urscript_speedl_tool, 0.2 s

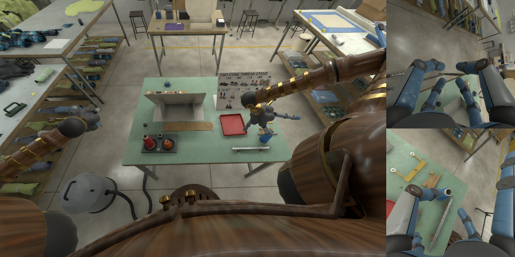R 465 662 425, 68 73 -5, -15 7 -99, 61, tips 0 -40 178, 143 0 160, -1 41 179, -146 0 158. L -596 600 450, -44 61 66, -54 -77 34, 44, tips 0 32 179, 32 0 178, 0 -32 179, -32 0 179. Base. Head -11 58. Camera 868, 0 85 52, 100 0 0

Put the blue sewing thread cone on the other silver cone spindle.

speedl(in_tool([0.013, -0.014, 0.097, -0.15, 0.13, -0.30]), a=5) # right
rq_move(175) # right
set_thumb([0.000, 0.000, 0.000]) # right
set_index([0.000, 0.000, 0.000]) # right
set_middle([0.000, 0.000, 0.000]) # right
set_ring([0.000, 0.000, 0.000]) # right
speedl(in_tool([0.001, 0.000, 0.002, 0.00, 0.00, 0.00]), a=5) # left
rq_move(197) # left
set_thumb([0.000, 0.000, 0.000]) # left
set_index([0.000, 0.000, 0.000]) # left
set_middle([0.000, 0.000, 0.000]) # left
set_ring([0.000, 0.000, 0.000]) # left
set_base([0.000, 0.000, 0.00])
set_head([0.00, 0.00])
